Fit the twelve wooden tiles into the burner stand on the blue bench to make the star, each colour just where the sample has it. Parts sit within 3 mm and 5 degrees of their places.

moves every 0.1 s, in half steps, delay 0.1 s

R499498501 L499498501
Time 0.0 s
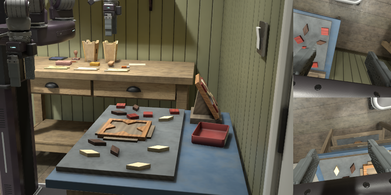C516 R401566528500600501512499599094e394449562 L460540651499600500512500599094e424432683

B500497505
B499488516
L499500501 B498476531
B497464546
B497456558
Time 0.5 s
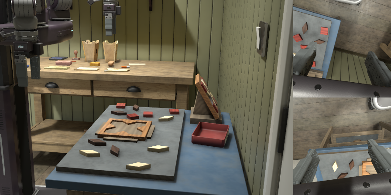C516 R409566524500600500505500600094e398449558 L459540652499600499506501600094e422432681

B497451564
B497448569
B497449568
B498452563
B498458555
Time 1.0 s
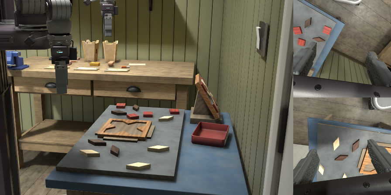C516 R440567508499600501480499598094e420449540 L456540644499600500481500598094e413432665

B498467544
B498479529
B499490513
hold
hold
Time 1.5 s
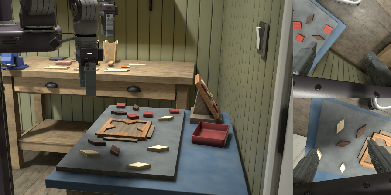C516 R456567504499600501468499595094e435448533 L456540641499600500469500595094e410432656

hold
hold
hold
hold
hold
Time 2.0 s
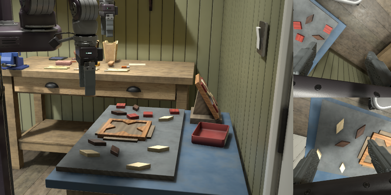C516 R456567504499600501469499595094e435449533 L456540641499600500469500595094e411432655

hold
R497508503500504500500 L498498514
R499526499500508500487 L500498524
R498550496500510500500 L501500544
R500570494499512499476 L502500564
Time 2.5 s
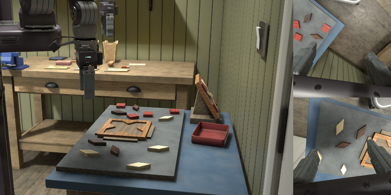C516 R456571504499600501472499596081e436451531 L456540645499600499469500595094e410432657

R500584497499514499500 L504498579
R499594499499514499487 L504498590
R499594499499514499500 L503500592
R499590499499514499487 L504500588
R497578500499512499500 L503498573
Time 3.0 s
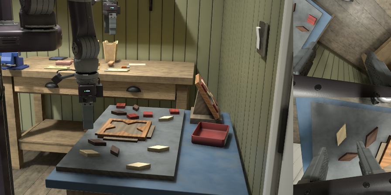C516 R456596503500600501485499599043e442470522 L458540667499600499469501595094e411432666

R499562501499512499500 L501498558503500500500
R499540501499510499500 L499498540
R497522500499508499500 L498498526
R497510500
L499498504
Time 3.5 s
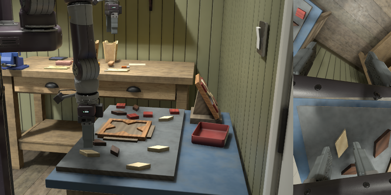C516 R456609502500600500495500600042e445484518 L459540679499600499469500595094e411433672

hold
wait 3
R497496503 L496498502
R497494503 L494498503
hold
hold
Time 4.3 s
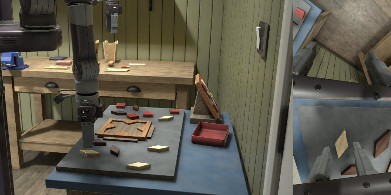C516 R456609503500600500495500600042e445484518 L458540679499600500469500595094e411432672

hold
R499514501500500500493
R500530500
R500530500
R499522501
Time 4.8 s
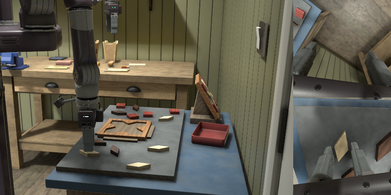C516 R456613503500600500495500600035e445487517 L458540679499600500469500595094e411432672

R497510500
R497500500
hold
R499498501500500500486
hold
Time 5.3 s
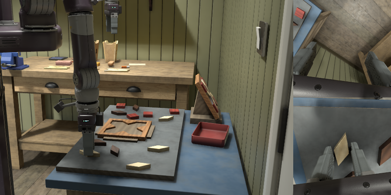C516 R456615503500600500495500600035e445490517 L458540679499600500469500595094e411432672

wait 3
R499498501500500500494
hold
hold
R497486500
R499470504
R505456524500502500500
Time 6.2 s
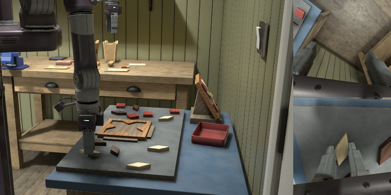C516 R456614503500600500495500600026e445489517 L458540679499600500469500595094e411432672

R511452550500504500500
R520468576500506500500
R527488592503508500500
R529496599503510500500
R529498599500510500500
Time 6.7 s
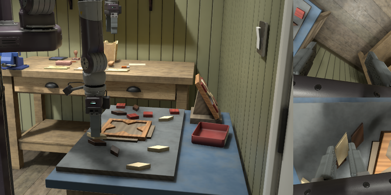C516 R461606518500600500499500600026e452480527 L458540679499600500469500595094e411432672

R529498599500510500500
R530498598503508500500
R533498598503508500500
R531498593501508499500
R528500582501510499500
